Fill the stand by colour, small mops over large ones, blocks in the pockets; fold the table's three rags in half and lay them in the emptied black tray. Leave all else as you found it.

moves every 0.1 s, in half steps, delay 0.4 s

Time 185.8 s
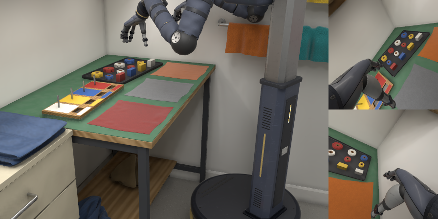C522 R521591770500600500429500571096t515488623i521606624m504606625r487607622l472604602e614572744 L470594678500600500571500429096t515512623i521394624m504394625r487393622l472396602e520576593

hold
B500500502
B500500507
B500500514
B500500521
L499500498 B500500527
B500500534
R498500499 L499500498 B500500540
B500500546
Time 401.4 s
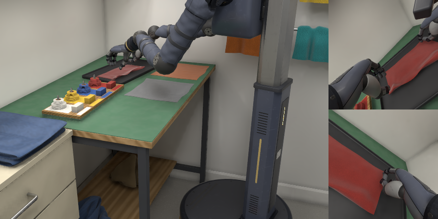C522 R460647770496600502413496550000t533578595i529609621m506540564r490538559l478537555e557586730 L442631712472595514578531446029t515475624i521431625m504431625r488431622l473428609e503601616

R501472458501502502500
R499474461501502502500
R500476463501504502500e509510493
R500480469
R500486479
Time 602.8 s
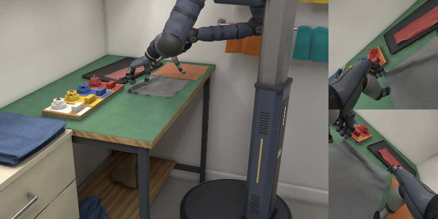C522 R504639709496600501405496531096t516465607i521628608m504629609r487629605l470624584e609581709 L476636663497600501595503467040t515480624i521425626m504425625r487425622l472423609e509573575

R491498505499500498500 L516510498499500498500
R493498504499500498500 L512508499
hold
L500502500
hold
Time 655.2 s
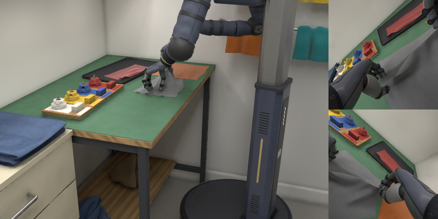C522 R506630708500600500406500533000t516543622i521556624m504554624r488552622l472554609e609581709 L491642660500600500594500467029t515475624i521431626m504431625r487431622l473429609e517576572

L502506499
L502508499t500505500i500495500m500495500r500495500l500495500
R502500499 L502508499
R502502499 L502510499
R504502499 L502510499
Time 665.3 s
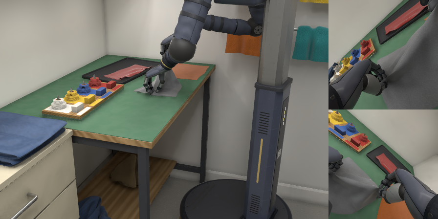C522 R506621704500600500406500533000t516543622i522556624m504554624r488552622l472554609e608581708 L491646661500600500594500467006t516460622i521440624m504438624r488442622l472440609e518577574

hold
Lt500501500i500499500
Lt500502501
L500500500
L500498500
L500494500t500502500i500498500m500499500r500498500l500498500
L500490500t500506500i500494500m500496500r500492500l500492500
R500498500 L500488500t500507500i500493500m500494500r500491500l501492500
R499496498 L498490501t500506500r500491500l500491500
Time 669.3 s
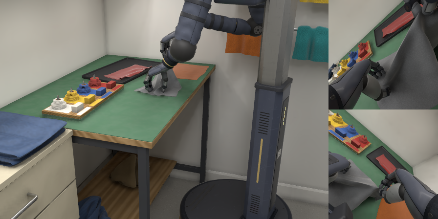C522 R506618703500600500406500533000t516543622i521556624m504554624r488552622l472554609e608581707 L493646667500600500594500467040t515479624i521425625m504424625r487427622l472425610e519578579

R502498499 L504502499m500504500l501503500
R502498499 L504502499t500497499i500504499m500503500r500503500l500503500
R502498499 L504500499t500497500i500504500m500503500r500503500l500503500
R502498499 L504500499
Lt500498500i500503500m500503500r500502500l500502500
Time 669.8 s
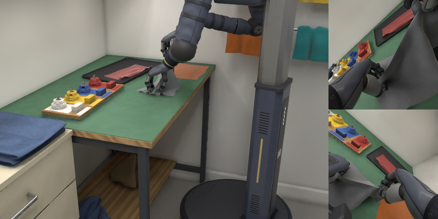C522 R506618703500600500406500533000t516543622i521556624m504554624r488552622l472554609e608581707 L494646667500600500594500467015t516463621i521434624m504432624r487433622l472431610e519578579

L502500499t500498500r500503500l500503500
L502500499t500501500
Lt499503502i500500501m500501501r500503500l500503500
Lt499505502i500499501m500500501
Lt499505502i500498501
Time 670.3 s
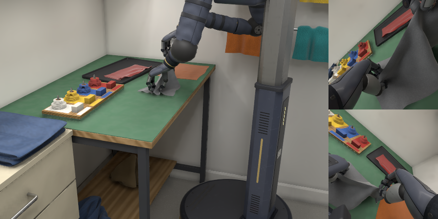C522 R507617702500600500406500533000t516543622i521556624m504554624r488552622l472554609e609581707 L495646666500600500594500467008t516460621i521438624m504436624r488437622l472435610e519578579

Li500499501m500501501r500502500l500502500
hold
Lm500501500
Lm500501500r500501500l500501500
hold
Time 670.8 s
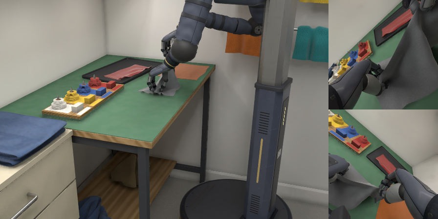C522 R507617702500600500406500533000t516543622i521556624m504554624r488552622l472554609e609581707 L495646666500600500594500467011t515464623i521439625m504437625r488441622l472439610e520578579

Lt500501500
L501500498t500504501i500497500m500499500r500497500l500496500
L501498498t500508501i500494500m500495500r500491500l500492500
L500494500t500509501i500493500m500494500r500491500l500490500
L498492501m500494500r500491500l500492500
L498490501m500497500
L500488500
L500488500
L500492500m500501500r500501500
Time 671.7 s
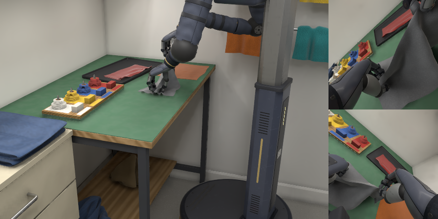C522 R507617702500600500406500533000t516543622i521556624m504554624r488552622l472554609e609581707 L495645666500600500594500467023t515472625i521434625m504434625r487435622l472433610e520578578

L500494500
hold
L500498500
hold
hold
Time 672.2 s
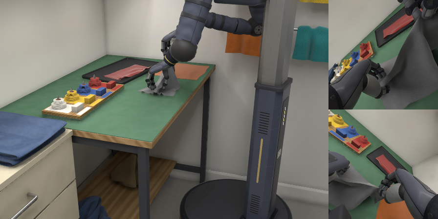C522 R507617702500600500406500533000t516543622i521556624m504554624r488552622l472554609e609581707 L495643666500600500594500467029t515475625i521431625m504431625r487430622l472429610e519578578

L500504500
L500508500t500498500i500499500r500502500l500502500
L500508500t500499500i500501500r500501500l500501500
L500508500t500497500i500503500m500503500r500503500l501503500
L498506501t500496499i500501500m500501500r500504500l501505500
Lt501491498i500503499m500502499r500504500
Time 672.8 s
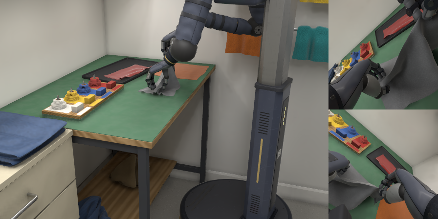C522 R507617702500600500406500533000t516543622i521556624m504554624r488552622l472554609e609581707 L495643666500600500594500467029t515475625i521431625m504432625r487431622l472429610e519578578

L498500501t500498500i501500500m500501500r500503500l500503500
Lt500496499i500503500m500502500r500502500l500502500
L498500501t499501501m500503501r500500499l500500499
Li500503500
Lt500497500i500501500m500501500r500502500l500502500
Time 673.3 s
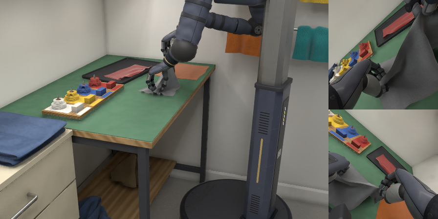C522 R507617702500600500406500533000t516543622i521556624m504554624r488552622l472554609e609581707 L494644666500600500594500467019t516468624i521434625m504434625r488437622l473435610e519578578

Lt501490497i500504499m500503499r500504501l500504500
Lt501488497i500505499
Lm500503499l500502500
Lt500494498i500504499m500502499r500502500l500501500
Lt500495498i500503499m500503499r500502500l500502500
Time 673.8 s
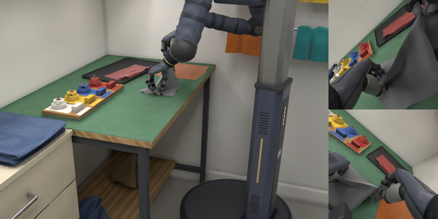C522 R507617702500600500406500533000t516543622i521556624m504554624r488552622l472554609e609581707 L494644666500600500594500467012t515465623i521437625m504437625r488439622l473437609e519578578

L498498501i500503499
hold
Lr500501500
hold
hold
hold
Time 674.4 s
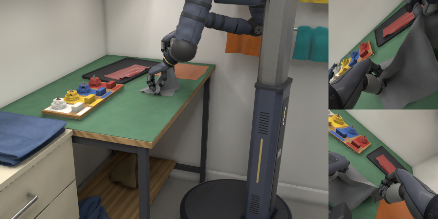C522 R507617702500600500406500533000t516543622i521556624m504554624r488552622l472554609e609581707 L494644666500600500594500467000t516456621i521441624m504441624r488443622l473441609e519578578

Lt500495499
L502498499
L501492498i500504499l500501500
L499488498500502500500m500502500r500501500
L499486498t500495498m500503500l500501500
L499484496500502500500i499505499m500503499l500501500
L499484496500504500500t500494498m500503499r500501500e487494491
L497486497l500501500
L498488499i500506498m500503499
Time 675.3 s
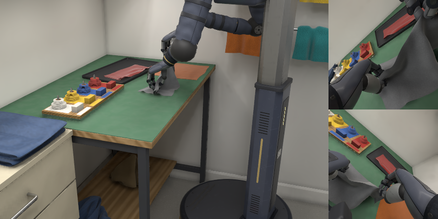C522 R507617702500600500406500533000t516543622i521556624m504554624r488552622l472554609e609581707 L494643666500600500594500466000t516456622i521441624m504441624r488444622l472442609e519578578

L499490498500502500500r500501500l500501500
Lt501493497
L500498500
hold
hold
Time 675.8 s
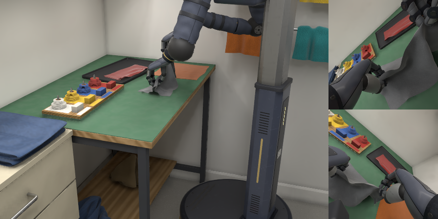C522 R507617702500600500406500533000t516543622i521556624m504554624r488552622l472554609e609581707 L494639665500600500593500464000t516456622i521441625m504442625r488445622l472443609e517577576

R500498500500498500500 L499494498500504500500
R499496498501496502500 L500488494500508500500
R498494499501494502500 L497484490501512502500
R498494499501492502500 L497480490501514502500
R498492499501490502500 L495474491502518501500
R496490501501490504500 L495468491503522503500
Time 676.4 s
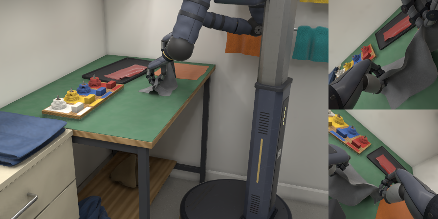C522 R507617702500600500405499532000t516543622i521556624m504554624r488552622l472554609e609581708 L493637664500600500592500461000t516456622i521442625m504442625r488446622l472444609e516576574

R496486501502494506500 L490462488504518507500
R496484501503498510500 L489456489507514509500
R497482503504500513500 L485452492507512510500e478478473
R495482505504502515500 L482452497508508512500e479480479
R494486508504504513500 L482462503508506512500
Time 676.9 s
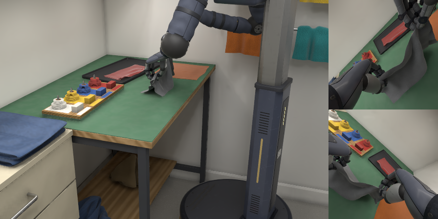C522 R506615702497600501403497525000t516543622i521556624m504554624r488552622l472554609e609581710 L492630662497600502585504447000t516456622i521442625m504442625r488446622l472444609e512572568

R493490510504504513500 L484474509507506510500
R492492515503502512500 L483482513505504511500
R490494517505502509500 L483488519505502511500
R488496524507502510500 L484492525503502512500
R487496529507502510500 L481494528503502512500
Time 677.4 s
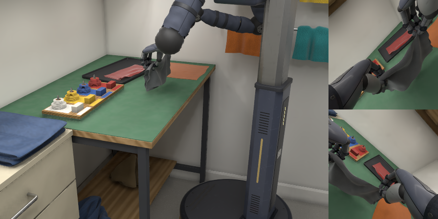C522 R504610704484599505405483526000t515543622i522556624m504554624r488552622l472554609e613580710 L487618662486599510578517440000t516456622i521442625m504442625r488446622l472444609e507567561

R488496532507502509500 L480494533503502512500
R488496537505502509500 L478494539503502512500
R487498541505502511500 L477496544503502512500
R486498546507502510500 L478496546503502510500
R486498546507504509500 L478496548505502509500e489506541
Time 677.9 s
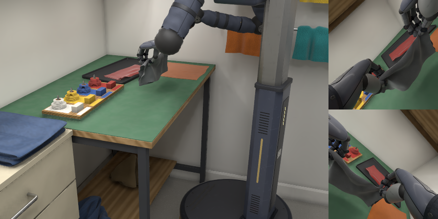C522 R500609711475596511407473526000t515543622i522556624m504554624r488552622l472554609e614580711 L482616669476596514575528440000t516456622i521442625m504442625r488446622l472444609e506569566

R485498542504502507500 L480498545505502509500
R488500537504502505500 L482500540502502508500
R490500532504502505500e497496519 L487500535502502506500
R492500523504500505500e498496515 L491498527
R494500516503500503500 L493498519501500504500
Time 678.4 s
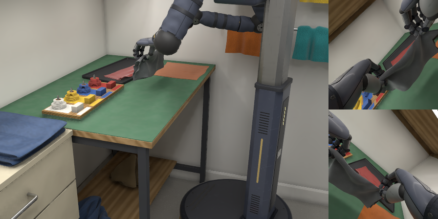C522 R497608722468593516410465527000t515543622i522556624m504554624r488552622l472554609e614579714 L476615680468593517571536439000t516456622i521442625m504442625r488446622l472444609e505571575

R498500509 L497498511
L499500502
R500498500
hold
hold
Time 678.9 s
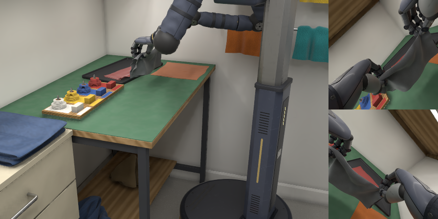C522 R494608729465592519412461527000t515543622i522556624m504554624r488552622l472554609e613578718 L473615688464591519569539439000t516456622i521442625m504442625r488446622l472444609e504573583

hold
hold
hold
hold
hold
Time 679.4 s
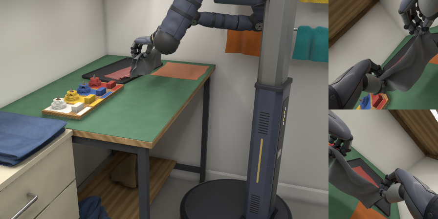C522 R494608729465592519412461527000t515543622i522556624m504554624r488552622l472554609e613578718 L473615688464591519569540439000t516456622i521442625m504442625r488446622l472444609e504573583

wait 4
Re501504504 Le496504499
Re500510506 L500498500e496510499
R500498500e500516506 Le495514497
Re498518507 Le493516498
Re498522509 Le493520498
Re496526509 Le493524498
Re494530510 Le492528500
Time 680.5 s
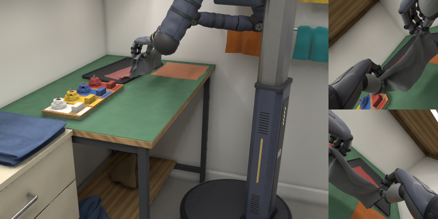C522 R494608729465592519412461527000t515543622i522556624m504554624r488552622l472554609e613580719 L473614688464591519569540439000t516456622i521442625m504442625r488446622l472444609e504574583

Re493532512 Le490530501
Re491534513 Le488532501
Re491536513 Le488534501
Re489538513 Le488536503
Re487538512 L500498500e488536503
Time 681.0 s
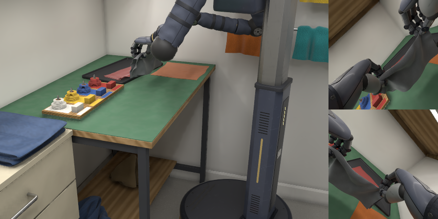C522 R494608729465592519412461527000t515543622i522556624m504554624r488552622l472554609e612585721 L473614688464591519569540439000t516456622i521442625m504442625r488446622l472444609e502580583

Re487538512 Le489534505
Re487536512 Le489534505
Re485536513 Le490534507
Re484536511 Le488534508
Re482536511 Le488534510
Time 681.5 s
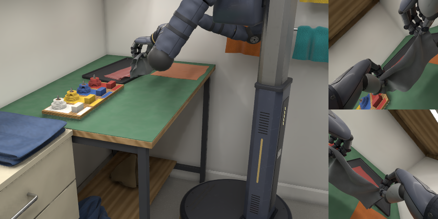C522 R494608729465592519412461527000t515543622i522556624m504554624r488552622l472554609e609595725 L473614688464591519569540439000t516456622i521442625m504442625r488446622l472444609e499589584

Re480536512 L500500500e488534510
Re480536512 Le488534510
Re480534512 Le489532511
R500500500e482528509 Le490526509
Re485522506 L500500500e492520508
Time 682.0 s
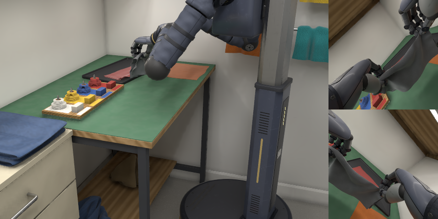C522 R494608729465592519412461527000t515543622i522556624m504554624r488552622l472554609e605605728 L473614688464591519569540439000t516456622i521442625m504442625r488446622l472444609e496598586

R500500500e489518505 Le493516506
Re491514505
R500502500
hold
hold
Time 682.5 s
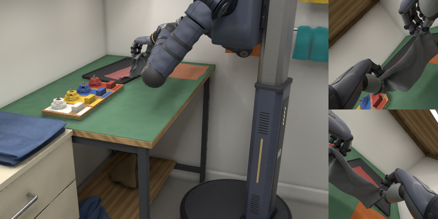C522 R494608729465592519412461527000t515543622i522556624m504554624r488552622l472554609e600614731 L473615688464591519569540439000t516456622i521442625m504442625r488446622l472444609e493607589

hold
hold
L500502500
hold
hold
hold
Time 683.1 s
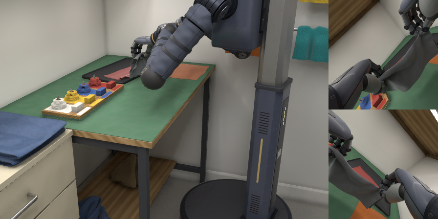C522 R494608729465592519412461527000t515543622i522556624m504554624r488552622l472554609e599615731 L473614688464591519569540439000t516456622i521442625m504442625r488446622l472444609e492607589

R495500504 L495498504
R490498507501500502500 L490498509
R483498513 L483498513501502502500
R478500517501500502500 L478498517
R472498520501500504500 L472496520501500504500
R468498526501502504500 L467494524503500503500
R463500529501502504500 L462496527503500503500
R457500533501500504500 L457496533502500506500
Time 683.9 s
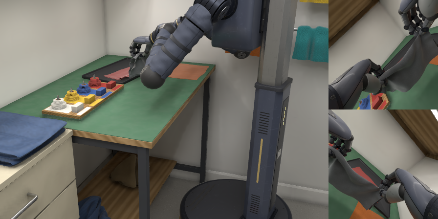C522 R492608731464591519412460526000t515543622i522556624m504554624r488552622l472554609e598615731 L471614690464591519568540439000t516456622i521442625m504442625r488446622l472444609e492607590

R452500536504500505500 L452496536502502506500
R447500542504500507500 L447496540504502505500e481486528
R444500545502500508500 L444498543504500505500e480484533
R442500545502502506500 L442498545504500505500
R441500548502502506500 L441498548504502507500
